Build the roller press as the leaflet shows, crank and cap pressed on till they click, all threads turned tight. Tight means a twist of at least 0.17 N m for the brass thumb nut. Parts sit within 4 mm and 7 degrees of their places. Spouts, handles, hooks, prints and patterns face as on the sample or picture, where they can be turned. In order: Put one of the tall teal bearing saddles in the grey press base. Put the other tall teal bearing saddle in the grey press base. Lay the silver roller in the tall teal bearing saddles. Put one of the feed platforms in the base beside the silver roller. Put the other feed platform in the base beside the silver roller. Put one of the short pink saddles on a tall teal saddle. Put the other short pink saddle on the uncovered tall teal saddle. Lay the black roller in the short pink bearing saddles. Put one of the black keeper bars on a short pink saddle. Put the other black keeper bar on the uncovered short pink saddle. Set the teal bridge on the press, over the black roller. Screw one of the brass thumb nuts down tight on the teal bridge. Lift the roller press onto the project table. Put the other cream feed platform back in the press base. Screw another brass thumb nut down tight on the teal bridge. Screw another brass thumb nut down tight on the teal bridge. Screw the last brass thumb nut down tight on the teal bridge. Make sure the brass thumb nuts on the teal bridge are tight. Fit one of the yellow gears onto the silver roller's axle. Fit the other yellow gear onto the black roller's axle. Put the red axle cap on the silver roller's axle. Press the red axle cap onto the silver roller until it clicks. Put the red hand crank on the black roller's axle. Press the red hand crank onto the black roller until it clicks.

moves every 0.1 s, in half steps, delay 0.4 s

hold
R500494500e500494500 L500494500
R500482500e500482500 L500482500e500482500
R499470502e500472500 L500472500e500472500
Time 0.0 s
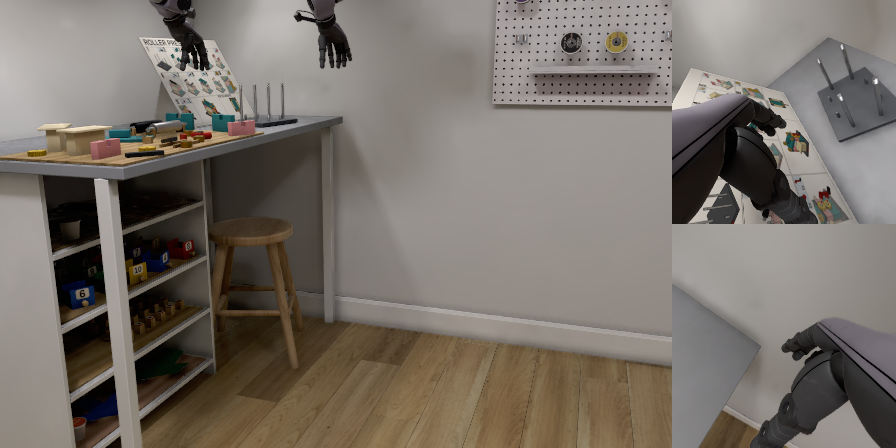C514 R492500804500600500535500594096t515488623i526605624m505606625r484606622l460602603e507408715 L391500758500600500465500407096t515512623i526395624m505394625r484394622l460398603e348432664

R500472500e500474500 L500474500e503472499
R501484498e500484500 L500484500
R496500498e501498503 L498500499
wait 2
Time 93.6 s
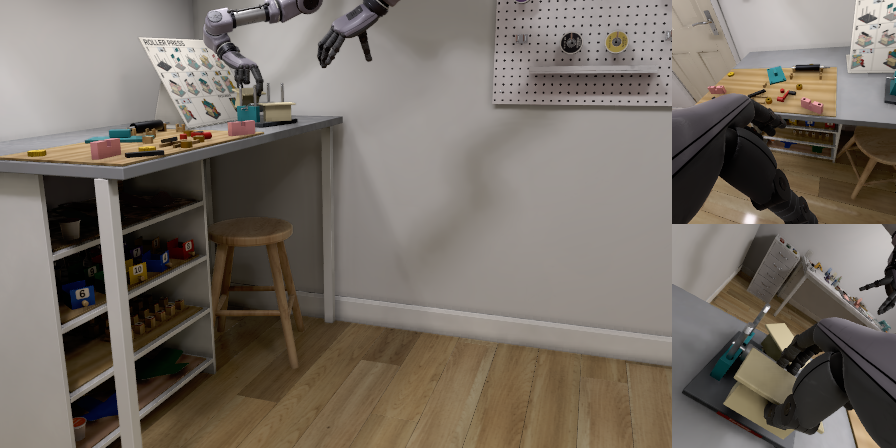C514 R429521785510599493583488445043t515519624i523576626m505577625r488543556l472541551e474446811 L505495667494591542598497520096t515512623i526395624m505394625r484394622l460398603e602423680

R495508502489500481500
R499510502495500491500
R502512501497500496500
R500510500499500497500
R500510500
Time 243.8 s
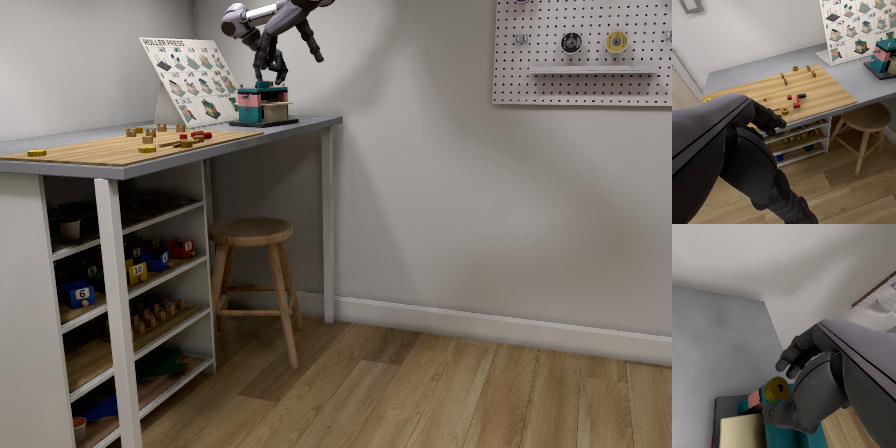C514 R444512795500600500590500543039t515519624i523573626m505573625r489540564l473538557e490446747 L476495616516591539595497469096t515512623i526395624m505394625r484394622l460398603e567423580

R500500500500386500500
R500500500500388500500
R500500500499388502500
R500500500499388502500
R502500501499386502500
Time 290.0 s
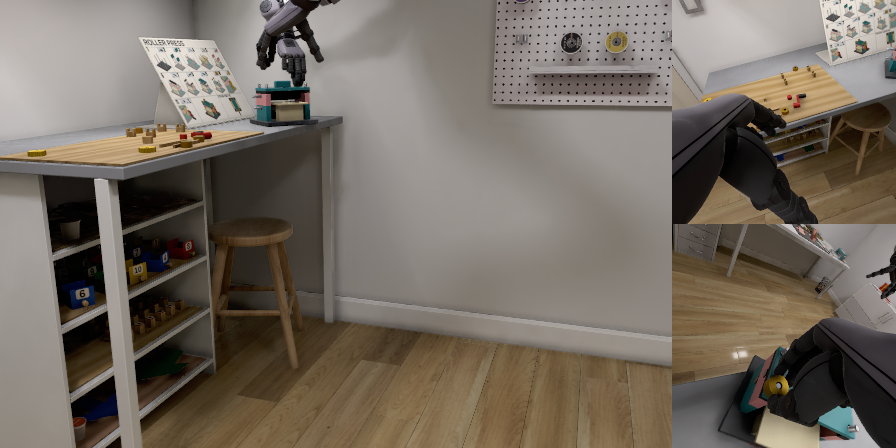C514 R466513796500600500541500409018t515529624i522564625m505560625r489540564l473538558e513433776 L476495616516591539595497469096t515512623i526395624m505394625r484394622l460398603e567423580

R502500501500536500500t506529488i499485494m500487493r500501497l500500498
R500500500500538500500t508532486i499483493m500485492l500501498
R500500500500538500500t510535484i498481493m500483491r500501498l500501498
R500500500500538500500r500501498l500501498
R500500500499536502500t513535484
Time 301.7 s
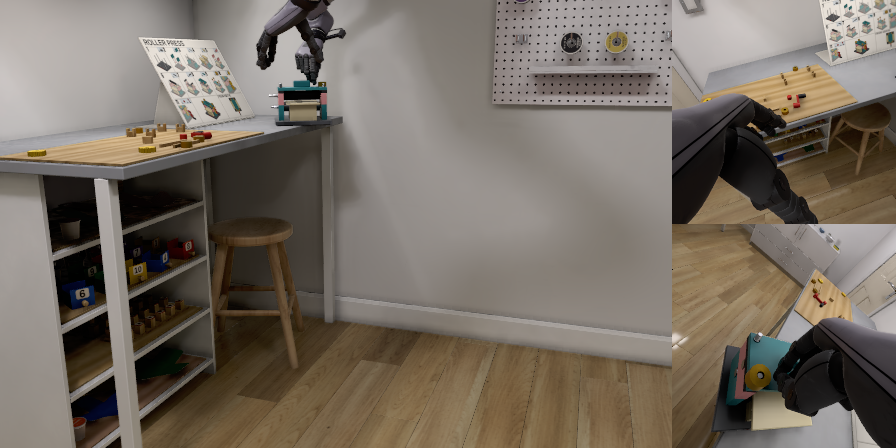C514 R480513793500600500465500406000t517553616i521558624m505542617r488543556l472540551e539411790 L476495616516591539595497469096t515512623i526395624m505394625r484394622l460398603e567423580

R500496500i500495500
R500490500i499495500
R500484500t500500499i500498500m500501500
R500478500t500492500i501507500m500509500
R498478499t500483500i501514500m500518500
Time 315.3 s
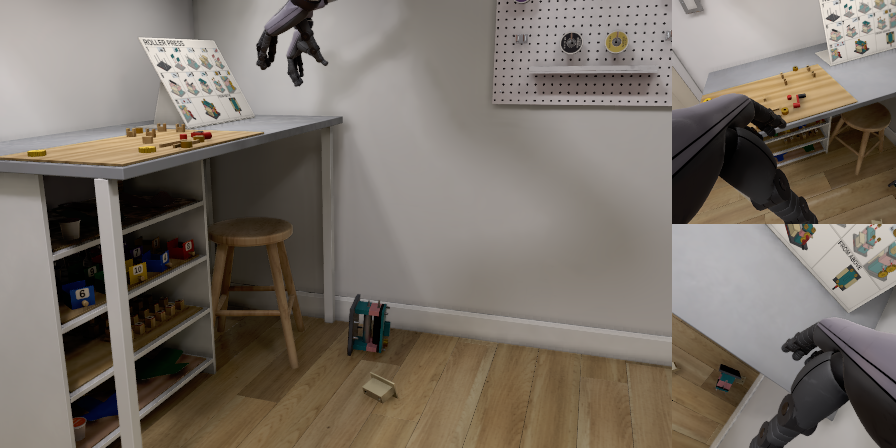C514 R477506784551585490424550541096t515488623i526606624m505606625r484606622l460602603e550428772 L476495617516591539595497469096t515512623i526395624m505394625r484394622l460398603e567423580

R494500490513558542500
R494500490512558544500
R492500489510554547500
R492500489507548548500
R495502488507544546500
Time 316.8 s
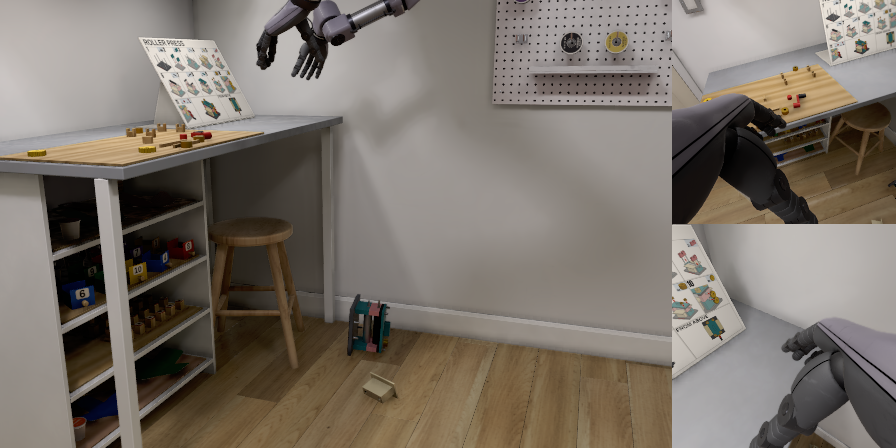C514 R468506778449586505510500600096t515488623i526606624m505606625r484606622l460602603e565438736 L476495616516591539595497469096t515512623i526395624m505394625r484394622l460398603e567423580

B480494494
B465490490
B453487487
B446485485
B443484484
B446485485
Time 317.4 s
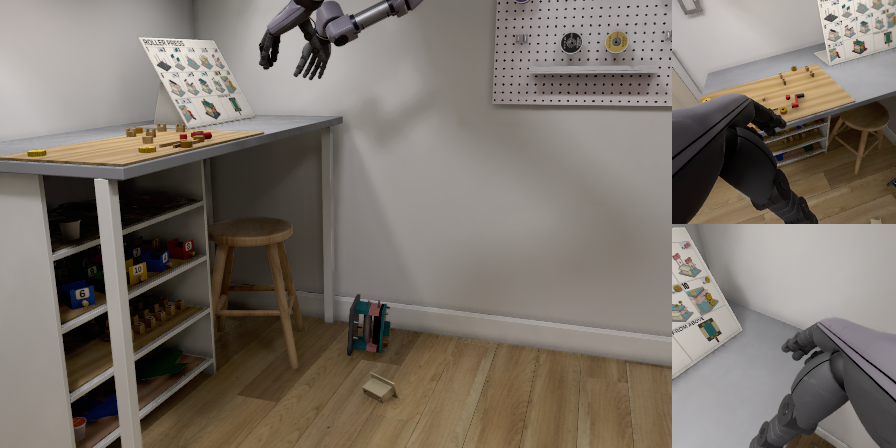C514 R472506779449586506511500599096t515488623i526606624m505606625r484606622l460602603e569438736 L479495617516591539595497468096t515512623i526395624m505394625r484394622l460398603e570423580

B452487487
B462490489
B475493493
hold
hold
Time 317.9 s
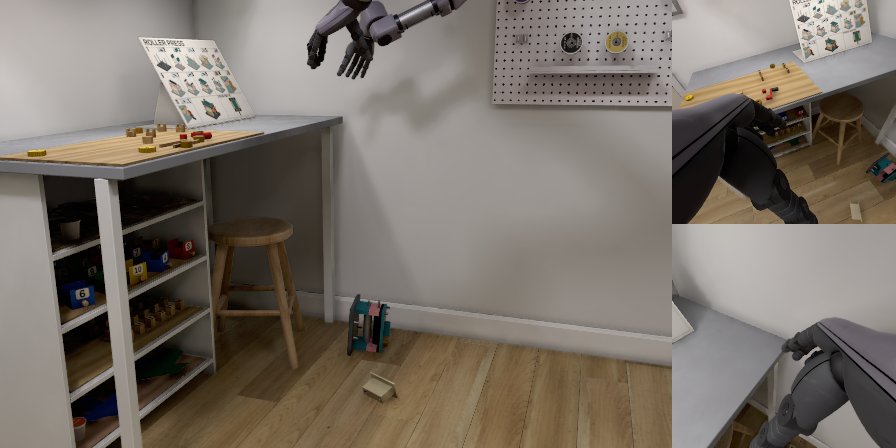C514 R507506786450586508516500599096t515488623i526606624m505606625r484606622l460602603e601438738 L506495624518591538593497463096t515512623i526395624m505394625r484394622l460398603e594423582

hold
hold
hold
hold
hold
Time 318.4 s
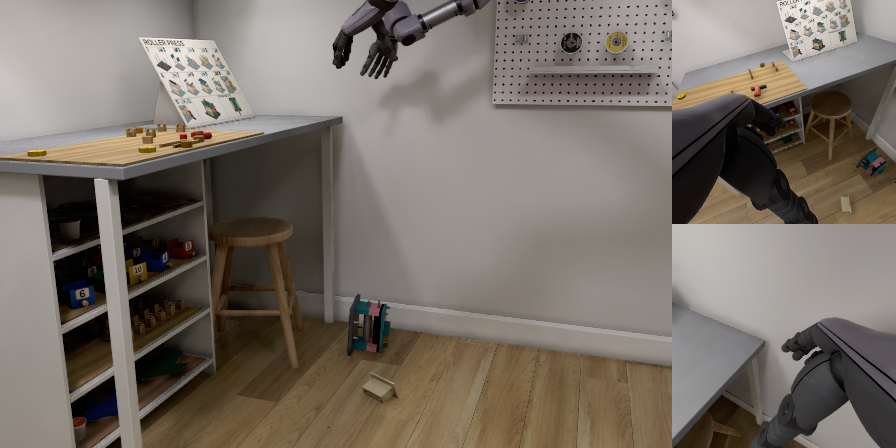C514 R521506788450586509518500598096t515488623i526606624m505606625r484606622l460602603e615438738 L517495626519591538592497461096t515512623i526395624m505394625r484394622l460398603e604423583

R500504500 L500504500
R500510500e500510500 L500510500e500510500
R500516500e502518501 L500516500e500518500
R500524500e502526501 L500524500e501526498
R500530500e500530500 L500530500e500530500
R500538500e500538500 L500538500e500536500
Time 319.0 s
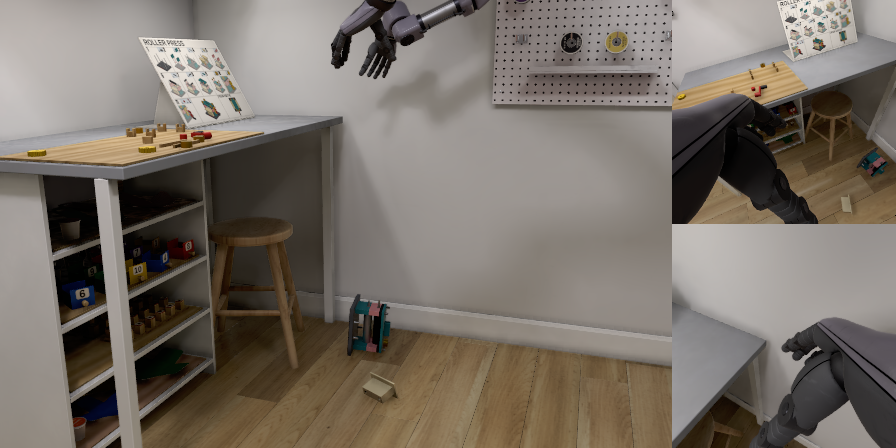C514 R521506788450586509518500598096t515488623i526606624m505606625r484606622l460602603e614438738 L516496626519591538592497461096t515512623i526395624m505394625r484394622l460398603e603423583

R500542500e500540500 L500542500e500542500
R500548500e498544499 L500548500e499544502
R500550500e496544498 L500552500e498546504
R500546500e498544499 L500546500e499544502
R500542500e500542500 L500540500e500542500
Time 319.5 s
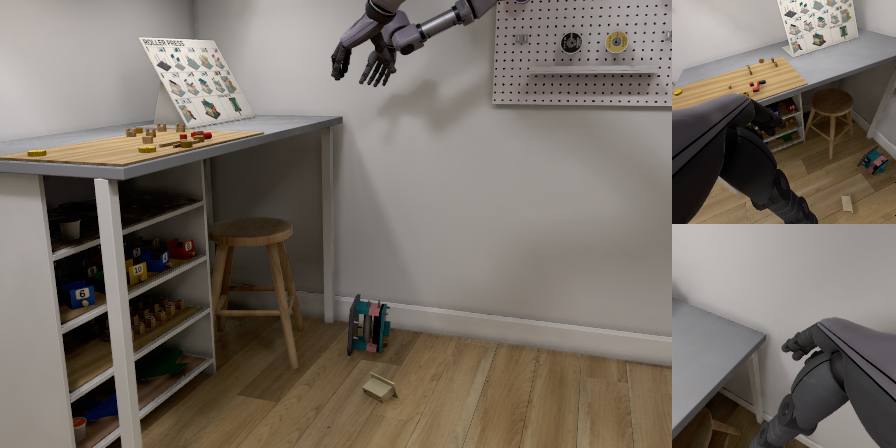C514 R521514788450586509518500598096t515488623i526606624m505606625r484606622l460602603e614446738 L516503626519591538592497461096t515512623i526395624m505394625r484394622l460398603e603430583

R500542500e500542500 L500540500e500542500
R500542500e500542500 L500542500e500544500
R500540500e500542500 L500542500e500542500
R500544500e500542500 L500544500e500544500
R500544500e498542499 L500544500e500544500
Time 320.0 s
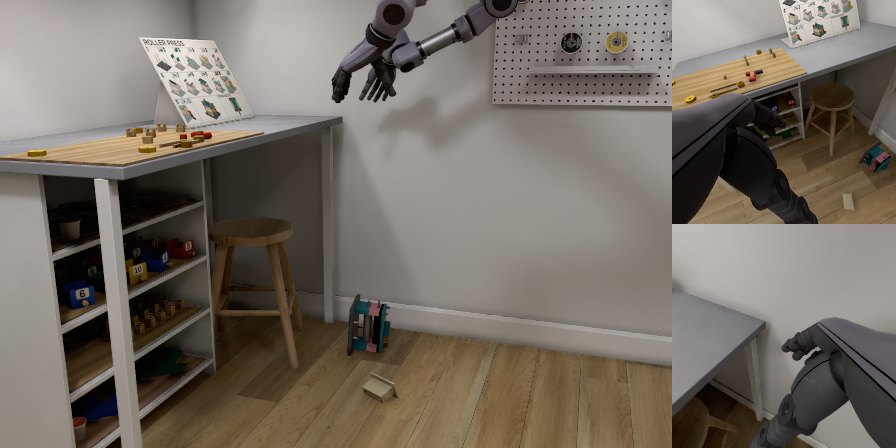C514 R521526788450586509518500598096t515488623i526606624m505606625r484606622l460602603e614457738 L516515626519591538592497461096t515512623i526395624m505394625r484394622l460398603e603442583

R500540500e500542500 L500540500e500542500
R500542500e500542500 L500542500e500542500
R500542500e500542500 L500540500e500542500
R500540500e500542500 L500540500e500542500
R500542500e500542500 L500542500e500542500
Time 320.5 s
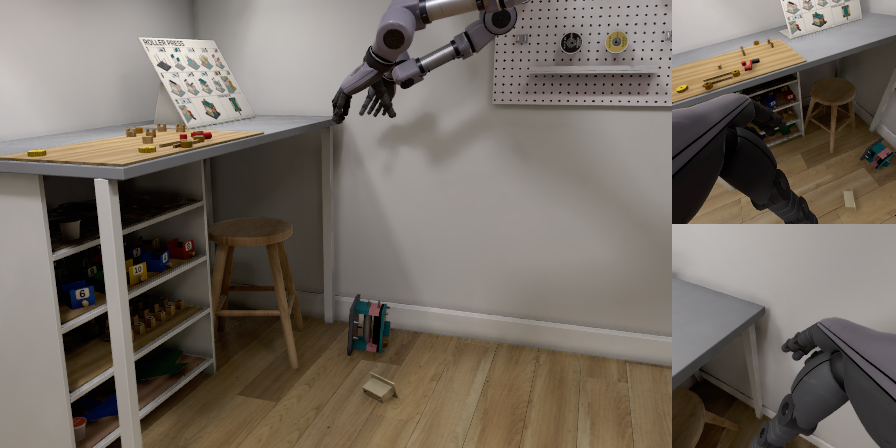C514 R521538788450586509518500598096t515488623i526606624m505606625r484606622l460602603e614469738 L517527626519591538592497461096t515512623i526395624m505394625r484394622l460398603e603454583

R500542500e500542500 L500542500e500542500
R500542500e500542500 L500542500e500542500
R500540500e500542500 L500540500e501542498
R500542500e500542500 L500542500e500542500
R500542500e500544500 L500542500e500544500
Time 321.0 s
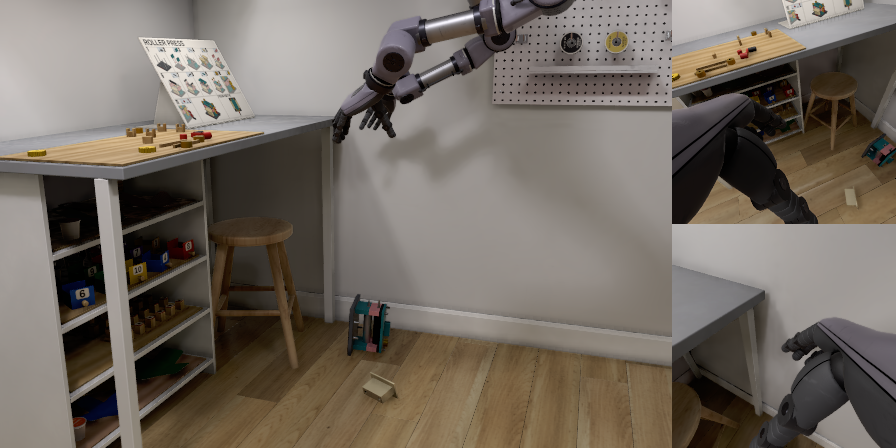C514 R521549788450586509518500598096t515488623i526606624m505606625r484606622l460602603e614480738 L517538626519591538592497461096t515512623i526395624m505394625r484394622l460398603e603465583

R500542500e500544500 L500542500e500544500
R500544500e500544500 L500544500e500544500
R500546500e498544499 L500548500e500546500
R500540500e500542500 L498540499e500542500
R500542500e500542500 L500540500e500542500
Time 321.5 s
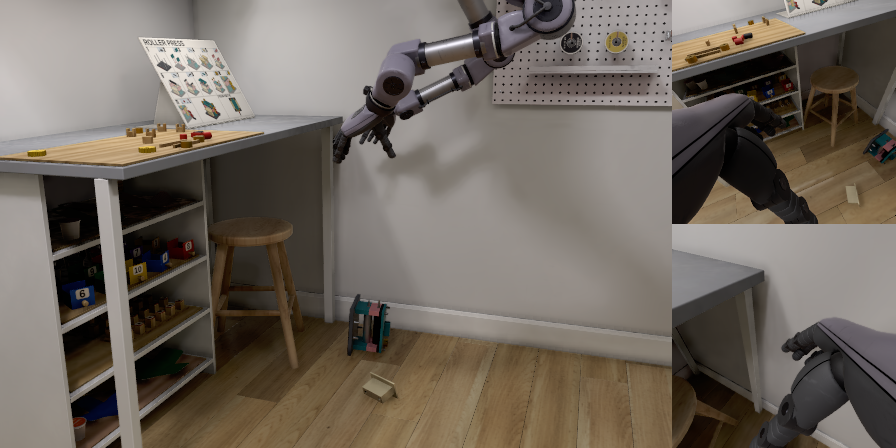C514 R521561788450586509518500598096t515488623i526606624m505606625r484606622l460602603e614492738 L516550626519591538592497461096t515512623i526395624m505394625r484394622l460398603e603476583

R500542500e500542500 L500542500e500542500
R500544500e498542499 L500546500e500542500
R500542500e500542500 L500542500e500542500
R500542500e500542500 L500540500e500542500
R500542500e500542500 L500542500e500542500
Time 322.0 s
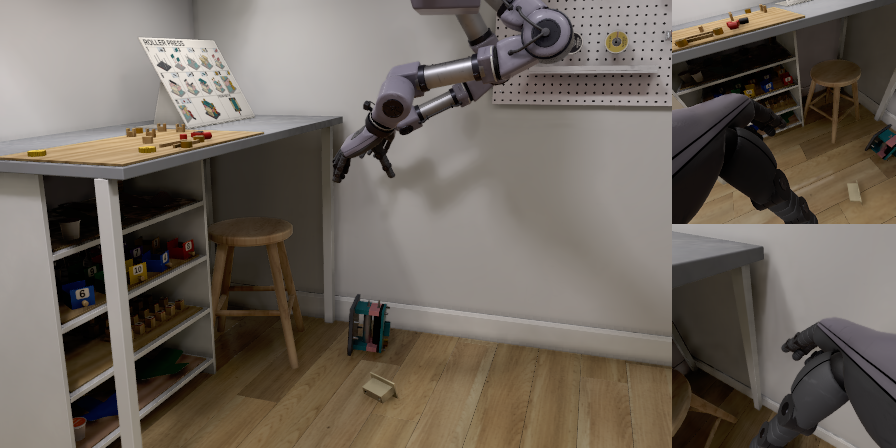C514 R521572788450586509518500598096t515488623i526606624m505606625r484606622l460602603e614503738 L516561626519591538592497461096t515512623i526395624m505394625r484394622l460398603e603488583

R500540500e500540500 L500540500e500540500
R500538500e500540500 L500538500e501538498
R500540500e500540500 L500540500e501540498
R500540500e500540500 L500540500e500540500
R500536500e502538501 L500536500e500538500
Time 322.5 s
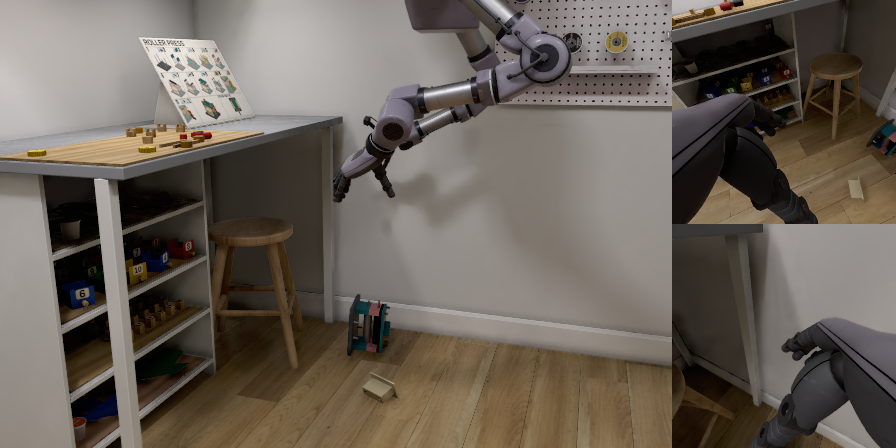C514 R521584788450586509518500598096t515488623i526606624m505606625r484606622l460602603e614515738 L516573626519591538592497461096t515512623i526395624m505394625r484394622l460398603e603499583

R500532500e504538502 L500532500e502536496
R500526500e505534503 L500526500e503534495
R500518500e504524502 L500518500e501522498
R500510500e500512500 L500512500e500512500
R500504500
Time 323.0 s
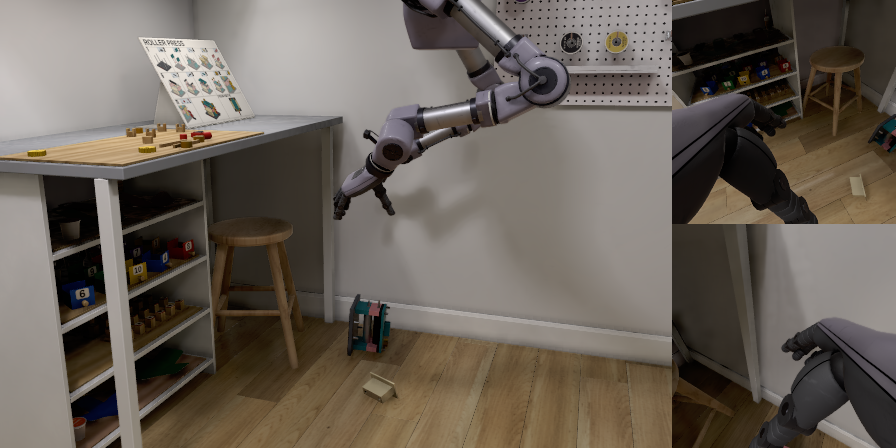C514 R521594788450586509518500598096t515488623i526606624m505606625r484606622l460602603e614525738 L516583626519591538592497461096t515512623i526395624m505394625r484394622l460398603e603510583

hold
hold
hold
R500504500 L500502500
R500508500e500508500 L500508500e500508500
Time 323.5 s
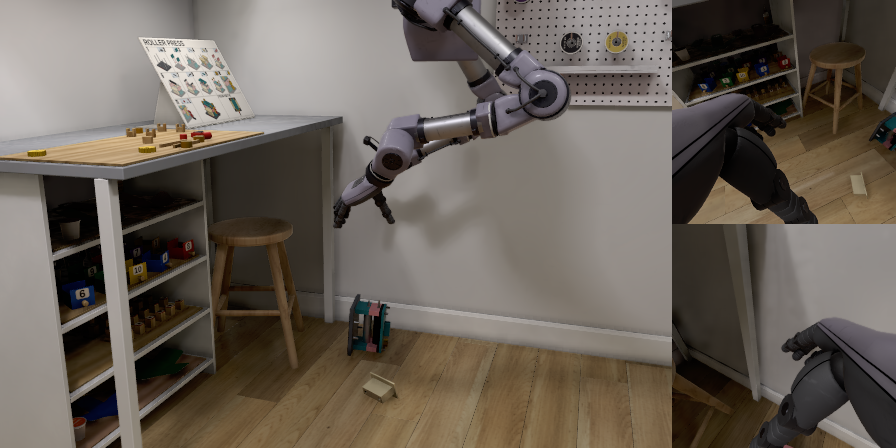C514 R521598788450586509518500598096t515488623i526606624m505606625r484606622l460602603e615531738 L516587626519591538592497461096t515512623i526395624m505394625r484394622l460398603e604515582

R500516500e500516500 L500516500e500516500
R500522500e500524500 L500522500e500524500
R500528500e500528500 L500528500e500528500
R500536500e500536500 L500536500e500534500
R500542500e500540500 L500542500e499542502
R500548500e498544499 L500548500e501544503
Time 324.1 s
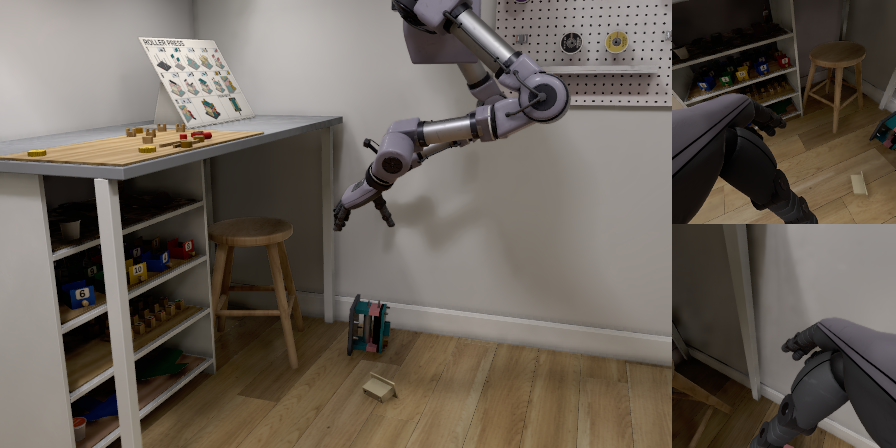C514 R521601788450586509518500598096t515488623i526606624m505606625r484606622l460602603e615532738 L516590626519591538592497461096t515512623i526395624m505394625r484394622l460398603e603517582

R500554500e496546498 L500554500e497546505
R500548500e498542499 L500548500e499544502
R500544500e500542500 L500544500e500542500
R500540500e500540500 L500540500e500540500
R500540500e500540500 L500540500e500540500
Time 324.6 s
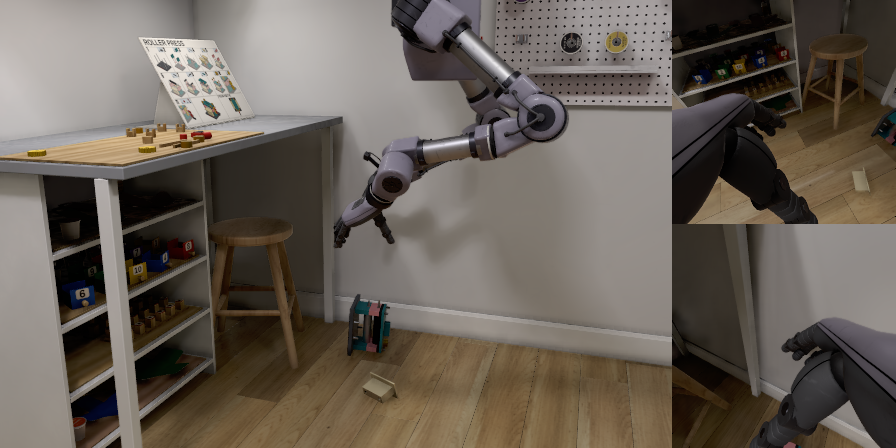C514 R521612788450586509518500598096t515488623i526606624m505606625r484606622l460602603e614542738 L516601626519591538592497461096t515512623i526395624m505394625r484394622l460398603e603527583

R500538500e500540500 L500538500e500540500
R500540500e500540500 L500540500e500540500
R500540500e500540500 L500540500e500540500
R500538500e500540500 L500538500e500540500
R500540500e500540500 L500540500e500540500
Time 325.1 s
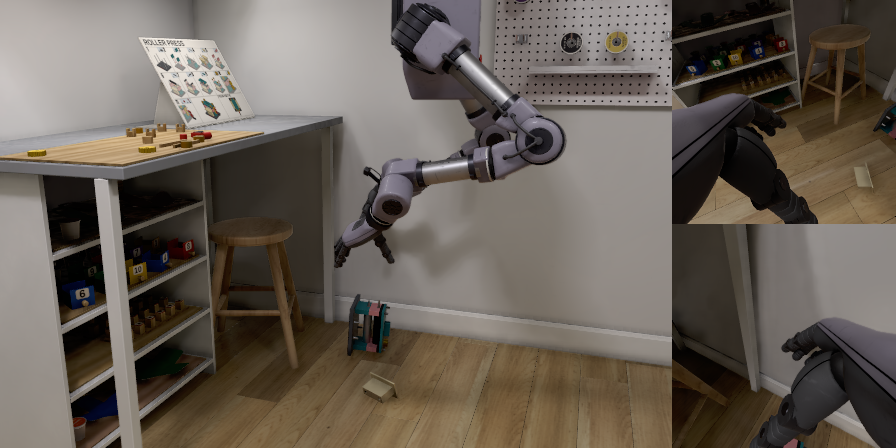C514 R521623788450586509518500598096t515488623i526606624m505606625r484606622l460602603e614553738 L516613626519591538592497461096t515512623i526395624m505394625r484394622l460398603e603538583

R500542500e500540500 L500542500e500540500
R500540500e500540500 L500540500e500540500
R500538500e500540500 L500538500e500540500
R500540500e500542500 L500540500e501540498
R500538500e500540500 L500538500e501540498
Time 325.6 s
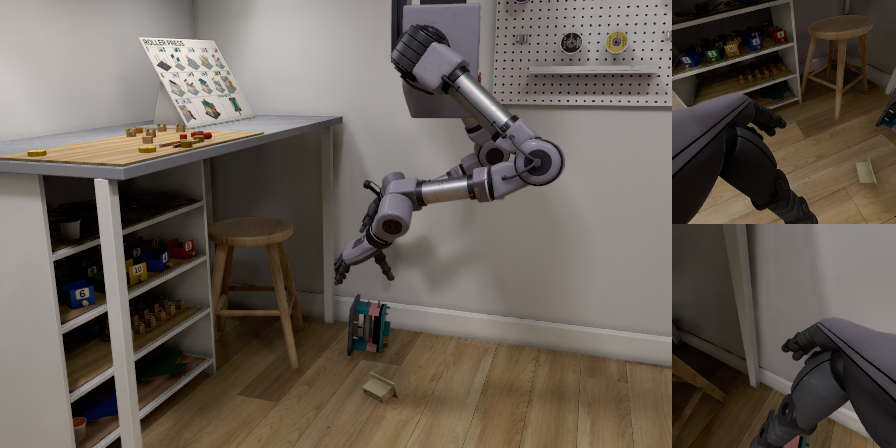C514 R521634788450586509518500598096t515488623i526606624m505606625r484606622l460602603e614564738 L517624626519591538592497461096t515512623i526395624m505394625r484394622l460398603e603549583

R500544500e500542500 L500542500e500542500
R500544500e500542500 L500542500e500542500
R500540500e500542500 L500542500e500542500
R500542500e500542500 L500544500e500542500
R500542500e500542500 L500542500e500542500
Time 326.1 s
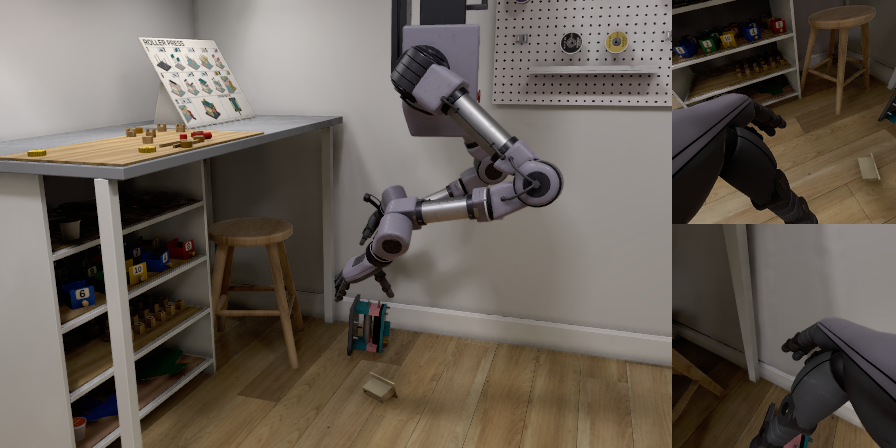C514 R521645788450586509518500598096t515488623i526606624m505606625r484606622l460602603e614575738 L516634626519591538592497461096t515512623i526395624m505394625r484394622l460398603e603560583

R500542500e500542500 L500542500e500542500
R500540500e500542500 L500540500e500542500
R500542500e500542500 L500542500e500542500
R500542500e500542500 L500542500e500542500
R500542500e500542500 L500542500e500542500
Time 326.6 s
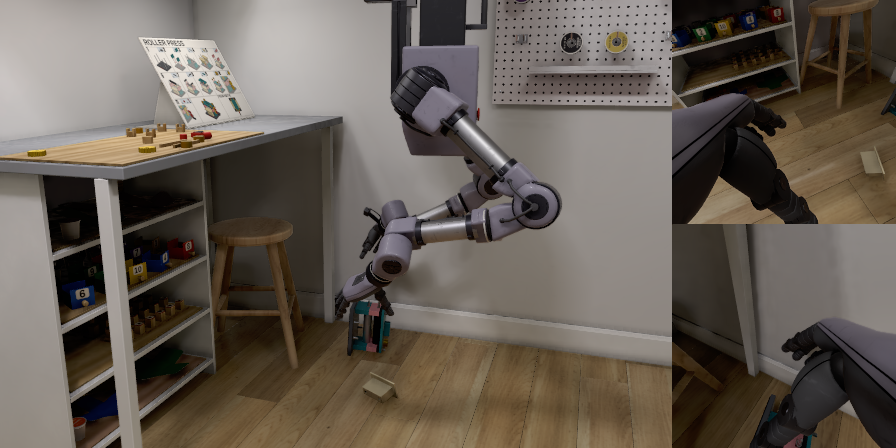C514 R521656788450586509518500598096t515488623i526606624m505606625r484606622l460602603e614586738 L516646626519591538592497461096t515512623i526395624m505394625r484394622l460398603e603571583

R500540500e500542500 L500540500e500542500
R500544500e500542500 L500544500e500542500
R500542500e500542500 L500542500e500542500
R500542500e500542500 L500540500e500542500
R500542500e500542500 L500540500e500542500
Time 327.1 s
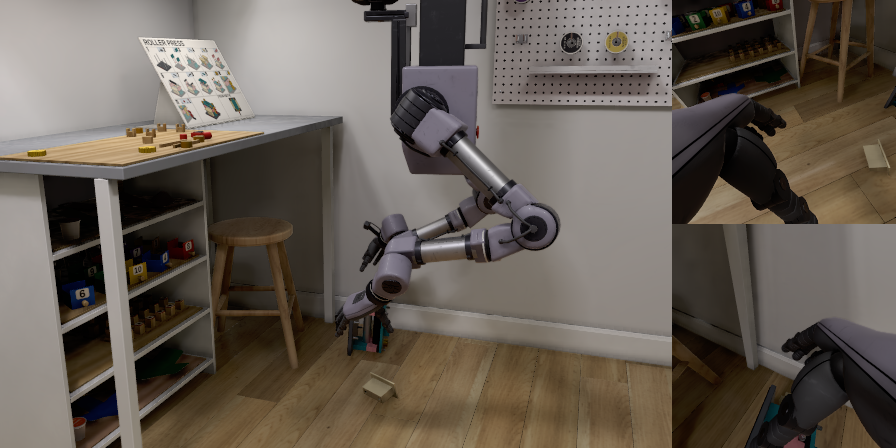C514 R521668788450586509518500598096t515488623i526606624m505606625r484606622l460602603e614598738 L516657626519591538592497461096t515512623i526395624m505394625r484394622l460398603e603582583

R500542500e500542500 L500542500e500542500
R500542500e500542500 L500544500e500542500
R500540500e500542500 L500542500e500542500
R500536500e502540501 L500536500e501540498
R500532500e504540502 L500532500e502538496
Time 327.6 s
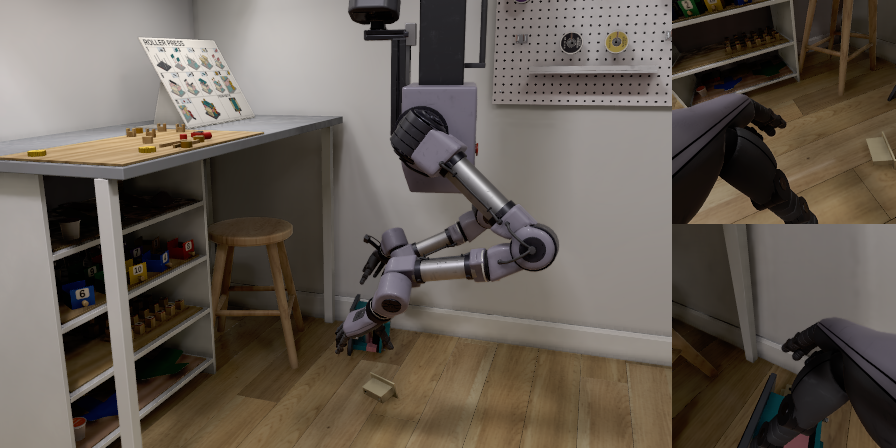C514 R521679788450586509518500598096t515488623i526606624m505606625r484606622l460602603e614609738 L516668626519591538592497461096t515512623i526395624m505394625r484394622l460398603e603594583

R500524500e504530502 L500524500e502530496
R500518500e502522501 L500518500e501520498
R500510500e500510500 L500510500e500510500
hold
hold
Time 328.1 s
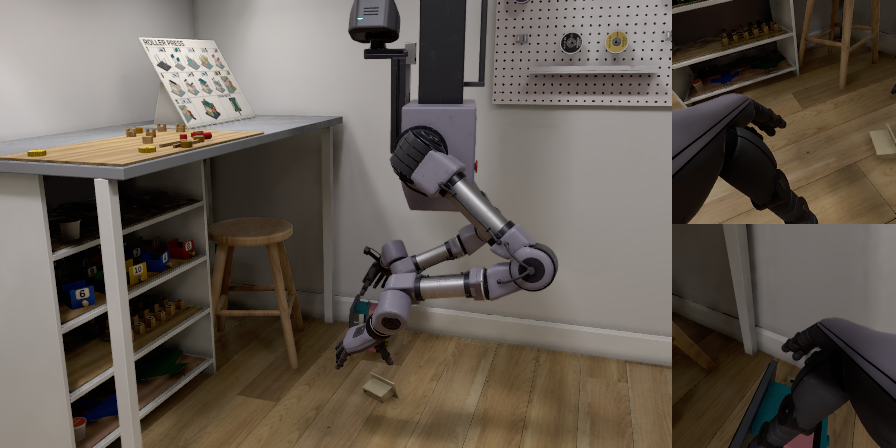C514 R521689788450586509518500598096t515488623i526606624m505606625r484606622l460602603e614620738 L516678626519591538592497461096t515512623i526395624m505394625r484394622l460398603e603605583

hold
R500506500
R500510500
R500512500
R500512500
R499512502
R499512502
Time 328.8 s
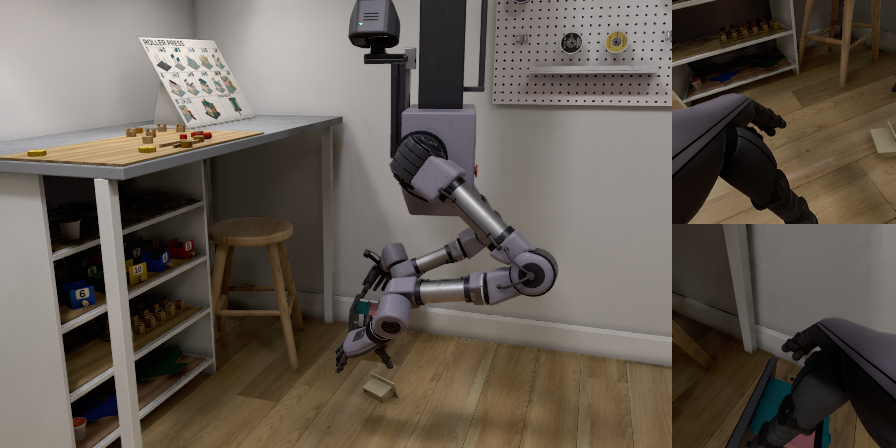C514 R521691788450586509518500598096t515488623i526606624m505606625r484606622l460602603e614623738 L516680626519591538592497461096t515512623i526395624m505394625r484394622l460398603e604607582

R502512501
R502512501
R500512500
R500512500
R500512500
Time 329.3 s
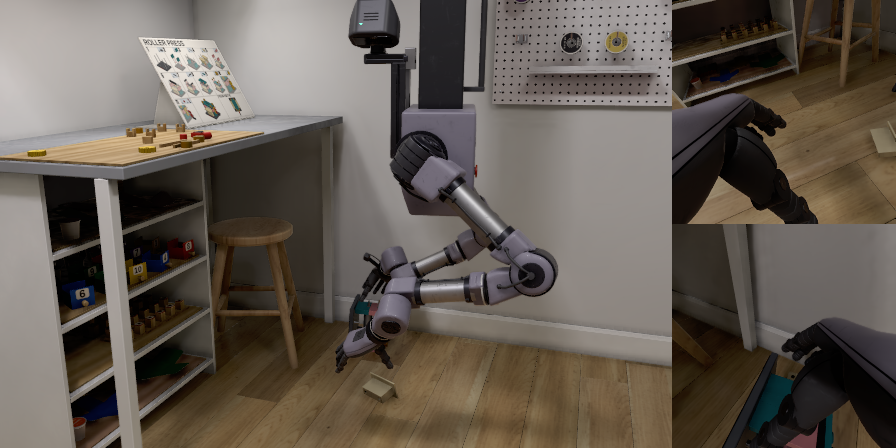C514 R521694788450586509518500598096t515488623i526606624m505606625r484606622l460602603e613624737 L516680626519591538592497461096t515512623i526395624m505394625r484394622l460398603e604607582

R500514500
R500512500
R499512502
R499512502
R500512500
